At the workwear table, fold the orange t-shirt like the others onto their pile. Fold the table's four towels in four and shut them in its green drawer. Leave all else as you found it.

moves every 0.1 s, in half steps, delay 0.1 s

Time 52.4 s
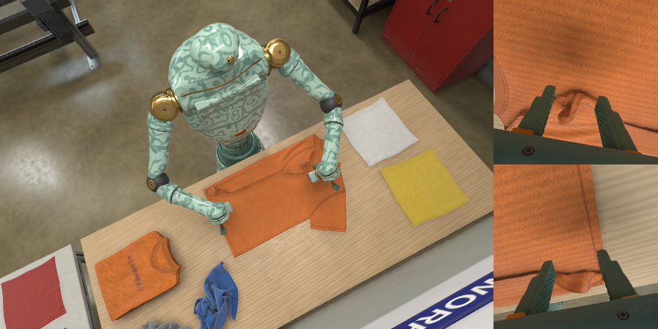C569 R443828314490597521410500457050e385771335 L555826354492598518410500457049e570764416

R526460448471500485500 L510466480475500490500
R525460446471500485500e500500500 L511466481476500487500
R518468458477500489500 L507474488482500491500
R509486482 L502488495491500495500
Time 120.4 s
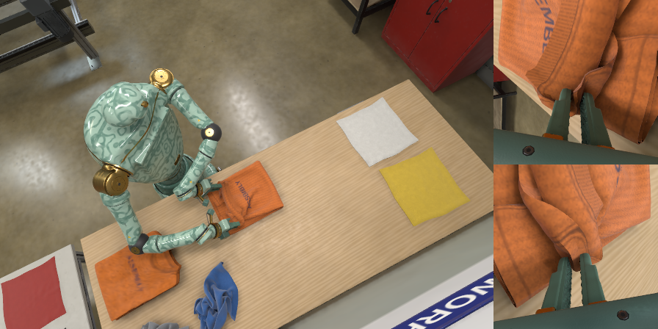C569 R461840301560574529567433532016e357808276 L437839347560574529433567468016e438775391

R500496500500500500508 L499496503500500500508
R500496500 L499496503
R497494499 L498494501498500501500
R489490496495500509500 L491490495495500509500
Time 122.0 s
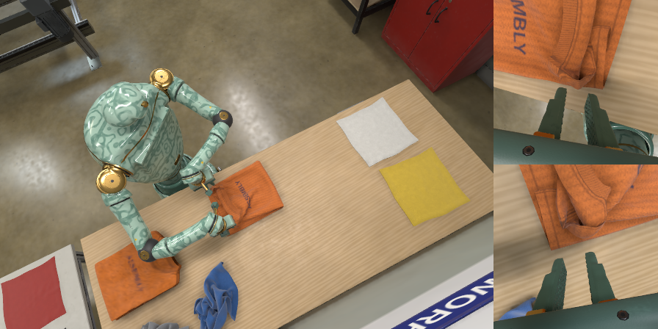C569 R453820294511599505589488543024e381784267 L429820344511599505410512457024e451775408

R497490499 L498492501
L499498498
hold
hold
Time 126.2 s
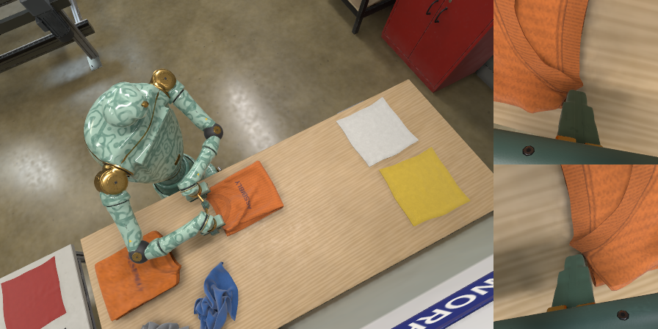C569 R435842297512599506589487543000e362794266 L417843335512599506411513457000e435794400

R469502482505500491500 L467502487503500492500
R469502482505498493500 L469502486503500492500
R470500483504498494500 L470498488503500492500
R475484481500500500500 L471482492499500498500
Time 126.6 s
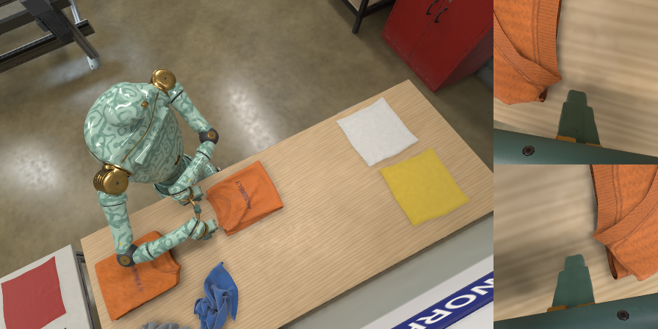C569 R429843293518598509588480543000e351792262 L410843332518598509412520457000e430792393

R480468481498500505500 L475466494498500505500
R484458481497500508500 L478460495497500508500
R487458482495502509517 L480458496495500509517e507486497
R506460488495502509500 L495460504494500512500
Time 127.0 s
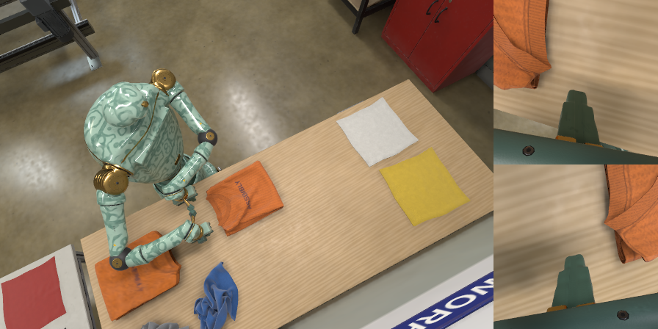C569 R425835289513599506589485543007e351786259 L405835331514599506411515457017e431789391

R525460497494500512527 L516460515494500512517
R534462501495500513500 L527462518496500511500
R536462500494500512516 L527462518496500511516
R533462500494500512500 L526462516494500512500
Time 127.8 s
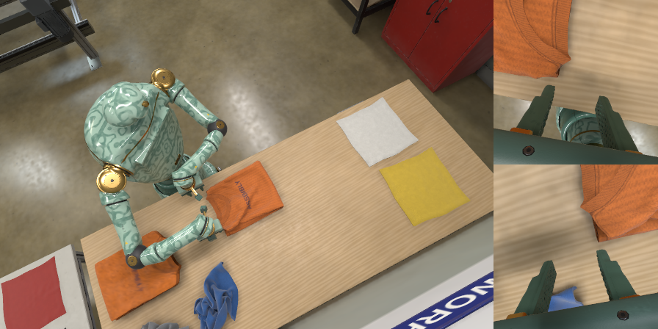C569 R436822288500600500590500543050e370780261 L413822337500600500410500456050e443784400

hold
R504500503500500500504 L504500503500500500504
R517504512 L527502514
R533506522500500500503 L552506526500500500503
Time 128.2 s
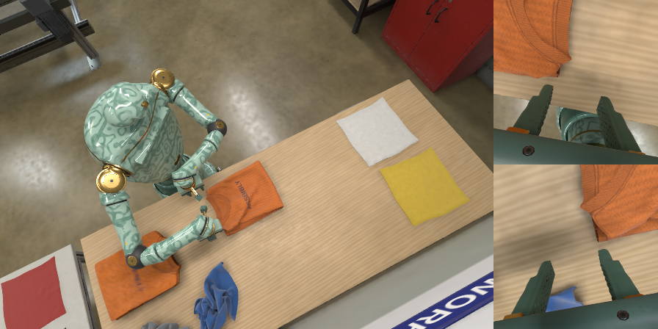C569 R437822289500600500590500543054e372780261 L415822337500600500410500456054e444784402

R543506528 L565508533
R543504528499500498503 L565508533500500500503e520514546
R540506527 L564506531e516516543
R542506527500500500504 L565506533502500499504e515512544
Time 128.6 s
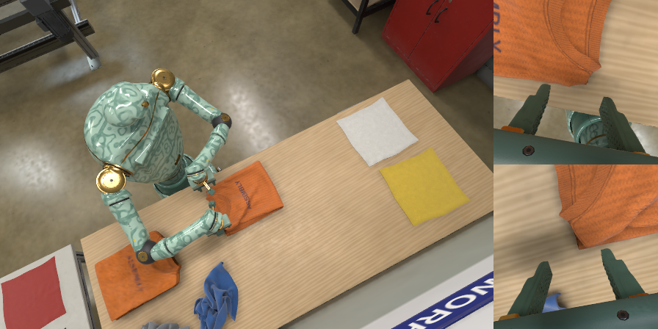C569 R446824295500600500590500543060e381782267 L429824344500600499410500456060e448787412

R543506528 L565508533
R543506528499500498503 L565506533500500500503
R540506527 L564506531
R542506527499500498503 L564506531501500497503
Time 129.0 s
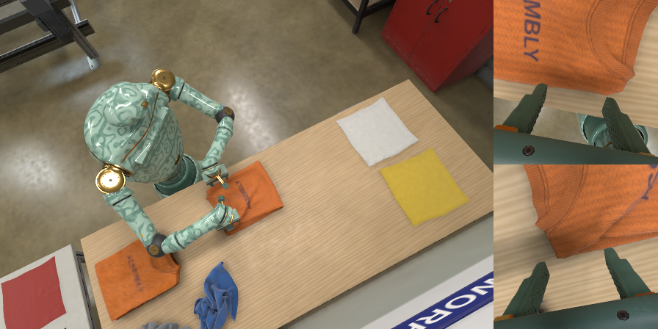C569 R456825301500600500590500543067e390783273 L443825351499600500410499457067e451789421

R543506528e538510537 L565508533e505512533
R540508527e535512541 L565510533500500500500e500516531
R535520526e527514538 L559522529e492522526
R530532521 L552536526
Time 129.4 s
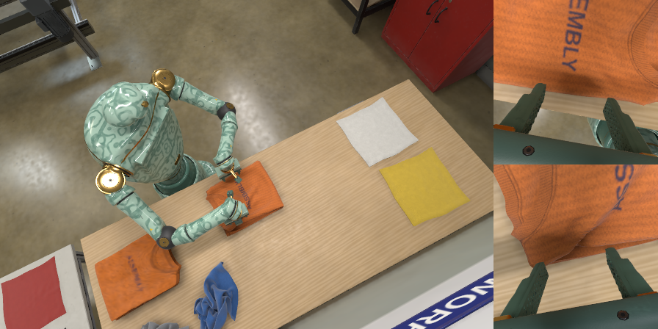C569 R465828306500600500590500543070e398785282 L457828358499600500410499457070e451792428

R527540520 L549544523
R525542519 L546546522
R514552511 L529556515
R504558503 L507558505
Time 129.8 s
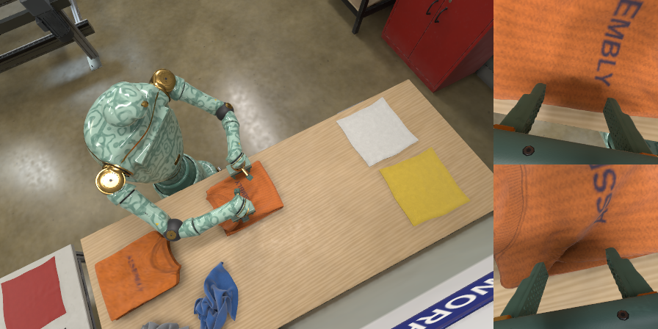C569 R470838310500600500590500543070e401789289 L467839363499600500410499457070e447799431

R497538499 L497538499
R497512499
hold
hold
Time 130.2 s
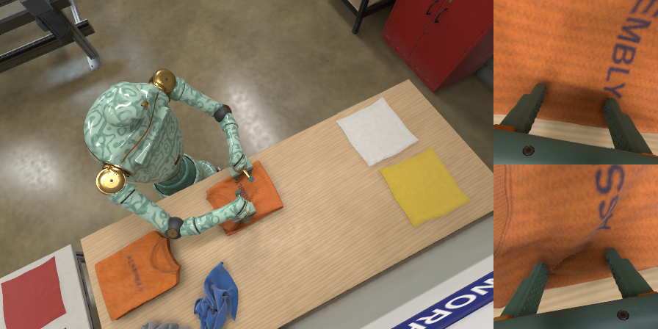C569 R470843310500600500590500543070e400792290 L467844363500600500410500457070e445801431

R500504500 L498504501
R500510500 L500510500
R498512501 L500510500
R498512501 L497510499
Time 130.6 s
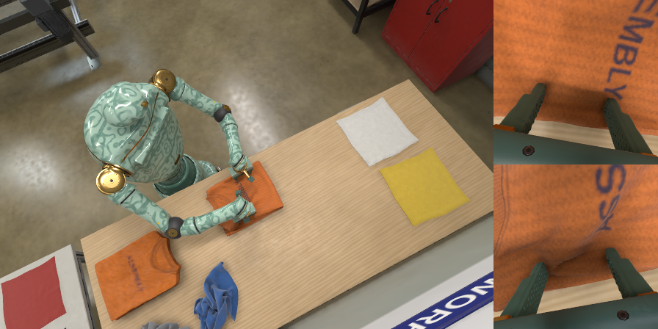C569 R470845310500600500590500543070e400792290 L467846363500600500410500457070e445802431

R498512501 L497510499
R500512500 L500510500e492510497
hold
hold
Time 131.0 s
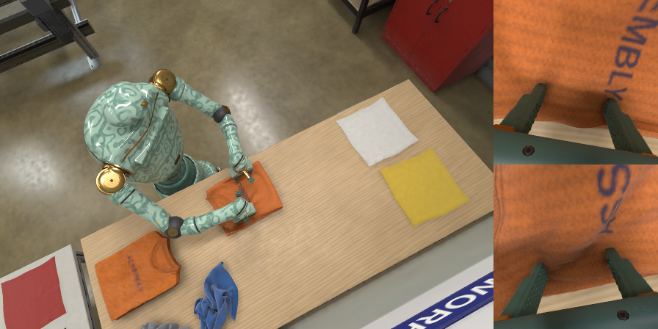C569 R470847310500600500590500543070e400793291 L467847363500600500410500457070e444803431

hold
hold
R490502498500508500500 L508504498500510500500
R481502498500518500500 L517504498500518500500
R477502498500524500500 L521504497500522500500
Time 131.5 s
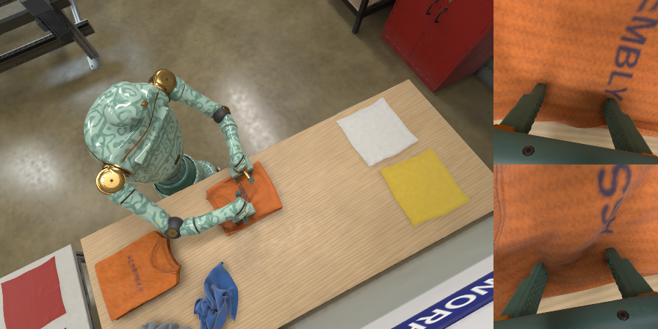C569 R468847310500600500593500537070e398794289 L468847362499600500407499463070e444803430

R477502498501524502500 L521504499502524499500
R476502501501524502500 L521504499501524497500
R477502502500524500500 L521504497499524498500
R475502503500522500500 L519504498500524500500
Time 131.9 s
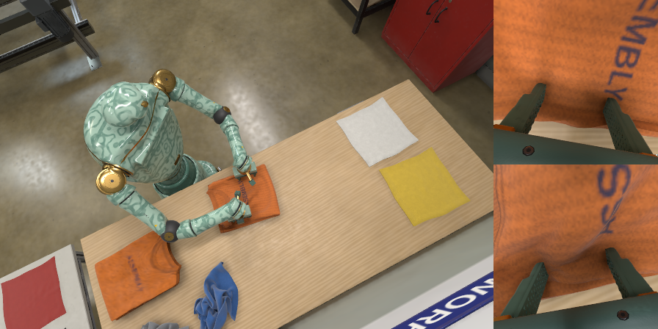C569 R463847310500600500598500520070e395795286 L472847361500600500402500480070e445801428

R476502505501522502500 L521504497500524500500
R475502508501524502500 L520504495499522498500
R475502508500524500500 L518504496501522497500
R474502510500524500500 L516504497502524499500
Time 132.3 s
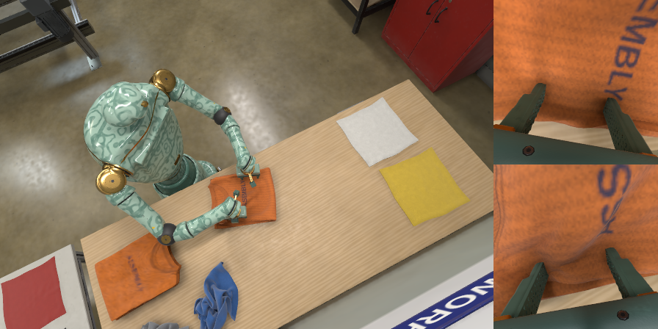C569 R458847311501600500600499503070e391796283 L476847360500600500400500497070e446799426

R477502511501522502500 L516504497500522500500
R486502507501514502500 L510504497499514498500
R495502503
hold
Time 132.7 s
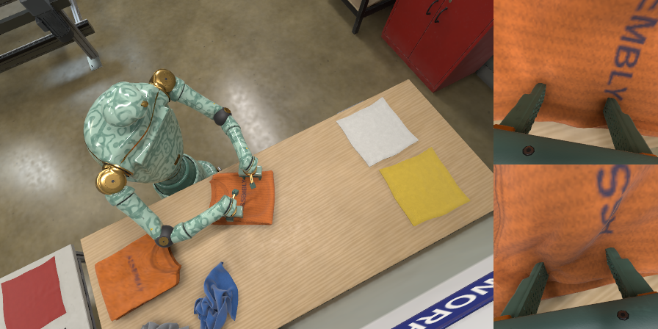C569 R455847313500600500600500493070e389796282 L478847360500600500400500507070e446798425

hold
R487500506500510500500 L506504499500510500500
R477500513500520500500 L513504496500520500500
R475502517500522500500 L514504493500524500500
R476502518500522500500 L513504494500524500500
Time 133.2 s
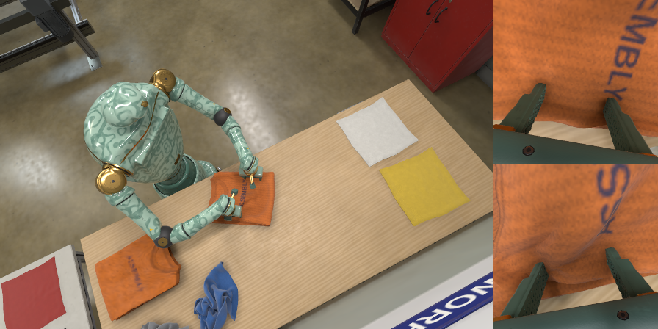C569 R452847314500600500599500483070e388797281 L480847359500600500401500516070e447797423

R476502518501524502500 L511504495502524499500
R476502518503524501500 L511504495501524497500
R475502521502524499500 L510504493499524498500
R476502523500524500500 L508504494500524500500
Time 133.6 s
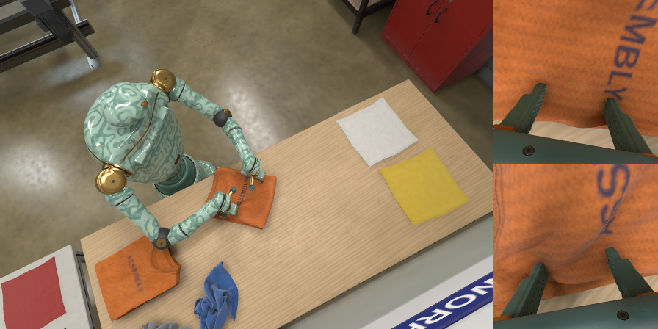C569 R447847318500600500594500467070e385797279 L482847358500600500406500533070e447795421

R476502525501524502500 L505504493500524500500
R477502527501524502500 L505504493500522500500
R475502527500522500500 L505504493500522500500
R476502529500522500500e495510504 L504504494500524500500
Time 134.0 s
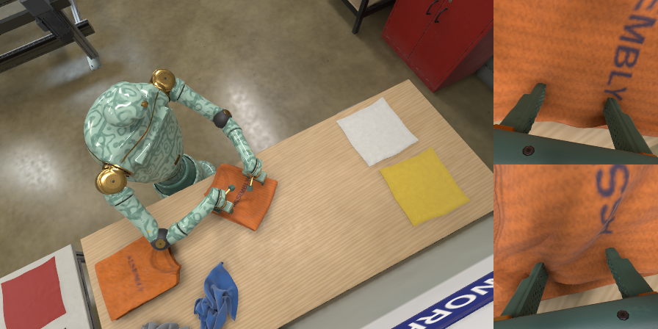C569 R442847323500600500587500451070e385797279 L483847356500600500413500549070e447794418

R476502529501524502500 L501504493499524498500
R477502531501524502500 L501504493499524498500
R478502533500524500500 L499504494500524500500
R479502535502524499500 L497504495500524500500
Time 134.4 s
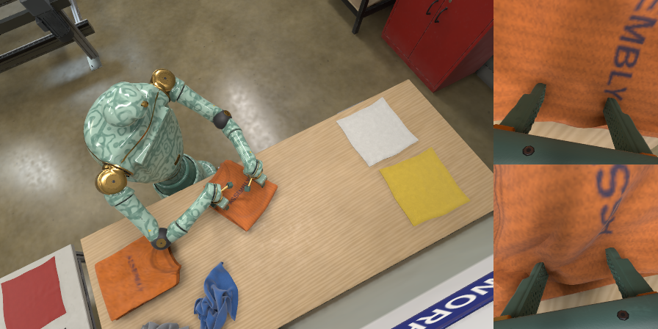C569 R437847329500600499577500436070e385798280 L484847355500600500422500563070e447793417

R479502535502522499500 L497504495500524500500
R479502535501522502500 L495504494500524500500
R478502537501524502500 L493504495500524500500
R479502539500524500500 L491504495500524500500
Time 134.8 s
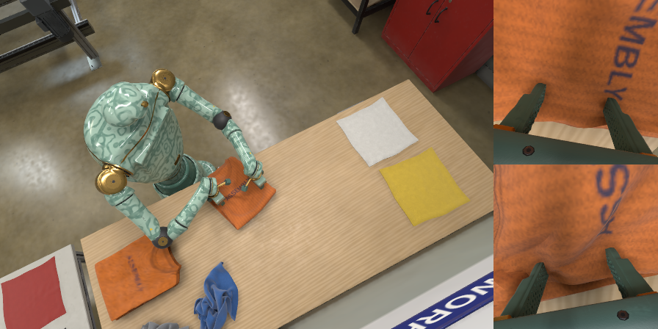C569 R433847336500600500565500424070e387799282 L483847353500600500434500576070e447793416

R482502540500524500500 L491504495500524500500
R482502540500524500500 L489504496500526500500
R482502540502522499500 L488504497500524500500
R482502540502522499500 L486504498501522502500
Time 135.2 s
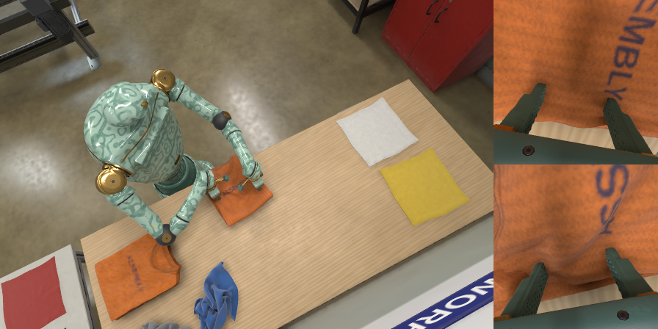C569 R429847345500600499551499414070e390800285 L481847352501600500449500586070e447793416

R488502526501514502500 L490504498501514502500
hold
L497504499498502501500
hold
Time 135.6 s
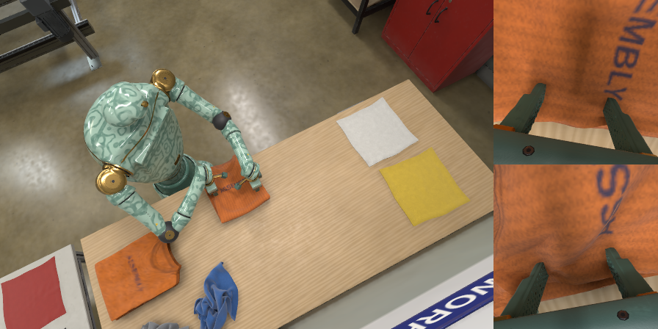C569 R427847349500600500544500410070e391800287 L480847352500600500456500590070e447794417

hold
hold
R498474501e507490497 L496476500
R498448501 L496450500
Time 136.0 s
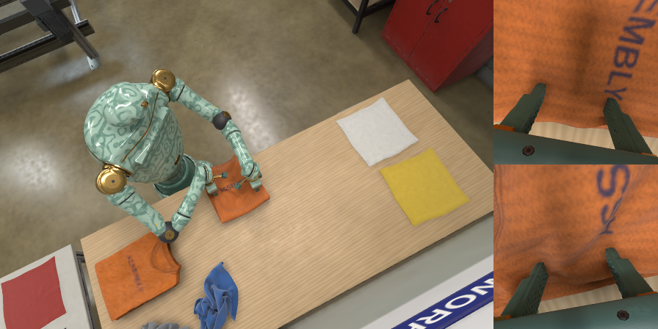C569 R427845349500600500544500410070e392799287 L480845352500600500456500590070e447793417

R500436500 L500436500
R500438500 L500434500
R500438500 L498434501
R498442501500500500500 L498440501
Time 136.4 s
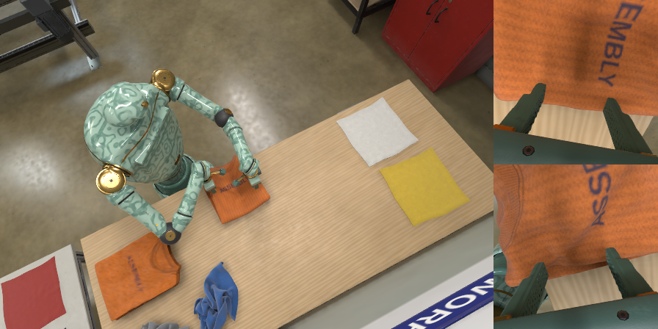C569 R427831349500600500544500410070e398788284 L480831352500600499456501590070e450788418

R498464501e514476498 L500462500
hold
hold
hold
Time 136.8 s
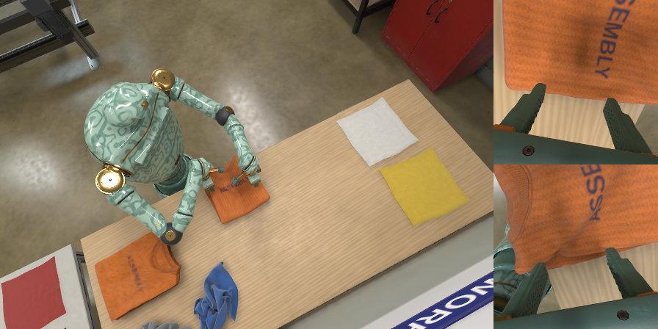C569 R427827349500600500544500410070e400785283 L480827352500600500456500590070e452786418

hold
B499503497
R500498500 B497508491
R499498503 B495514484
B493521476
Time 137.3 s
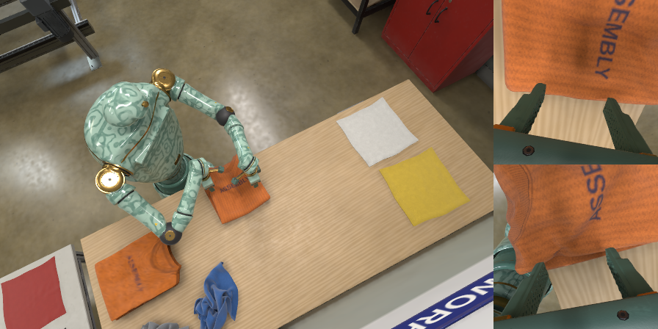C569 R426827350500600500542500409070e397785286 L479827352500600500458500591070e452786418

B491527470
B489532464
B488537458
B487542453
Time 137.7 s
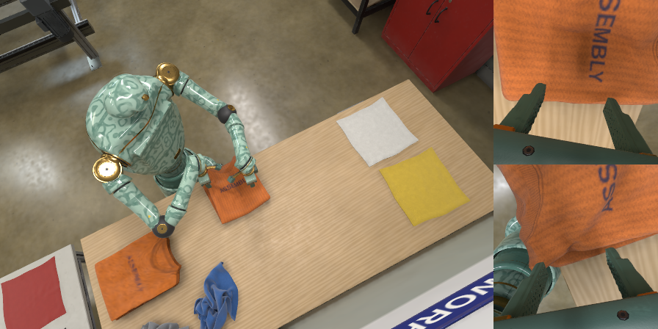C569 R422827355500600500533500406070e386785295 L475827353500600500467500594070e455786422

B486546448
B485550445
B484552442
B483554440
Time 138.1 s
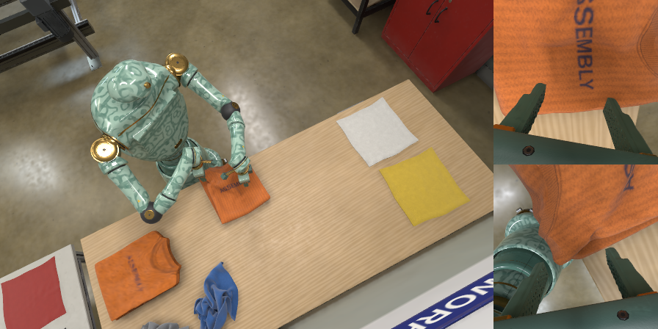C569 R417827366500600500518500402070e371785313 L469827354500600500483500598070e460786426

B483555439
B484554439
B484554439
B484553442
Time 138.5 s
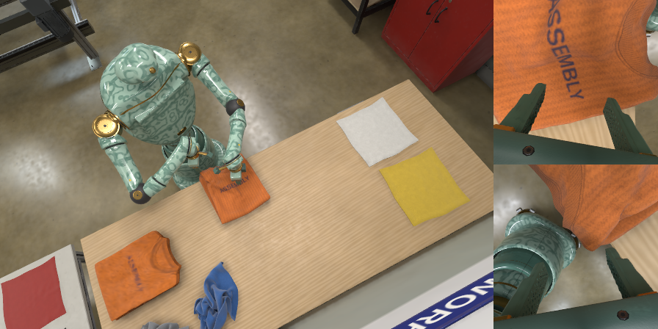C569 R413827378500600500499500400070e357785335 L461827358500600500501500600070e466786429

B484551444
B485548446
B486543451
B487540456
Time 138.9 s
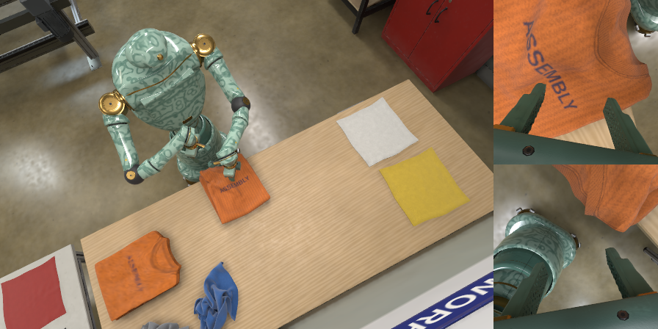C569 R411827391500600500483500402070e349785356 L456827362500600500518500598070e472786432

B489535461
B491530467
B492524473
B494517480
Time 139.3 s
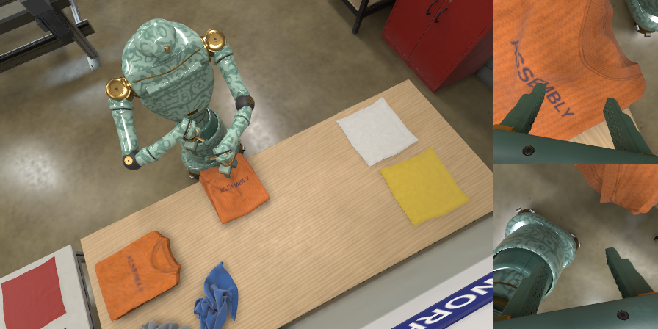C569 R411827399500600500472500404070e346785370 L453827365500600500528500596070e476786433

B496511487
hold
hold
hold
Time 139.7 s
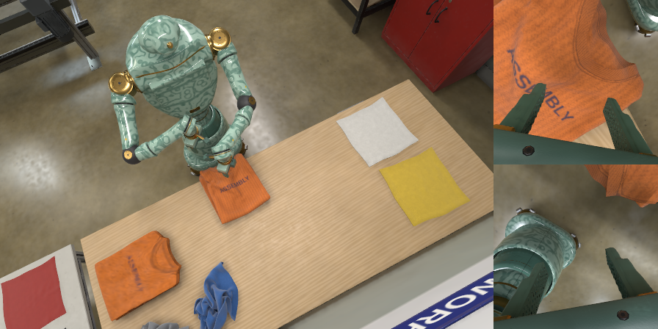C569 R411827401500600500469500405070e346785373 L451827366500600500532500595070e477786433

hold
hold
B497500500
B485501499
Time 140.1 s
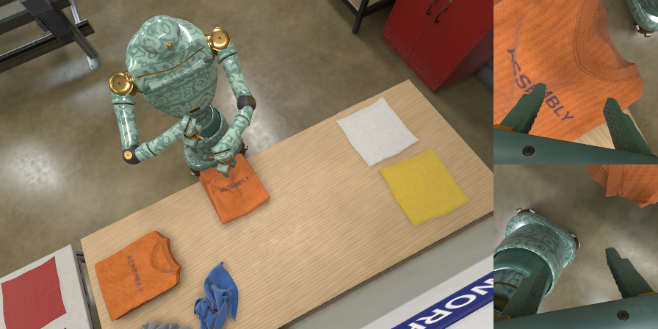C569 R411827401500600500469500405070e346785373 L451827366500600500532500595070e476786433

B470502498
B458503496
B451503496
B453503497
